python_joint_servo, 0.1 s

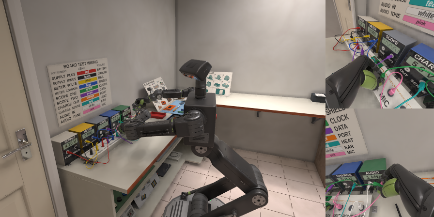R joints 52 79 -51 110 63 -33 81, 549 -321 139, 40 64 -65, 89 -45 11, 1, tips 16 36 125, 16 58 125, 6 45 62, -10 43 56, -22 42 50. L joints 80 3 -93 91 26 -97 161, 564 -75 61, 59 -41 -69, -54 -84 4, 0, tips 14 -35 124, 16 -56 125, 7 -45 63, -10 -43 56, -22 -42 51. Torso joints 288. Base. Camera -31 1147 665, 22 -92 -32, -97 -22 -2
right.servo_j([0.908, 1.381, -0.893, 1.920, 1.107, -0.575, 1.409])
right.gripper.move(0.001)
right.move_thumb(0.016, 0.036, 0.125)
right.move_index(0.016, 0.058, 0.125)
right.move_middle(0.006, 0.045, 0.062)
right.move_ring(-0.010, 0.043, 0.056)
right.move_little(-0.022, 0.042, 0.050)
left.servo_j([1.399, 0.053, -1.622, 1.581, 0.456, -1.688, 2.806])
left.gripper.move(0.000)
left.move_thumb(0.014, -0.035, 0.124)
left.move_index(0.016, -0.056, 0.125)
left.move_middle(0.007, -0.045, 0.063)
left.move_ring(-0.010, -0.043, 0.056)
left.move_little(-0.022, -0.042, 0.051)
torso.move(0.288)
base.move(0.000, 0.000, 0.000)

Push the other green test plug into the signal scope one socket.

right.servo_j([0.909, 1.380, -0.893, 1.918, 1.108, -0.576, 1.408])
right.gripper.move(0.000)
right.move_thumb(0.017, 0.045, 0.122)
right.move_index(0.017, 0.050, 0.122)
right.move_ring(-0.011, 0.043, 0.056)
left.servo_j([1.393, 0.056, -1.626, 1.587, 0.454, -1.688, 2.808])
left.move_thumb(0.019, -0.067, 0.109)
left.move_index(0.023, -0.025, 0.109)
left.move_middle(0.006, -0.045, 0.064)
left.move_ring(-0.010, -0.043, 0.055)
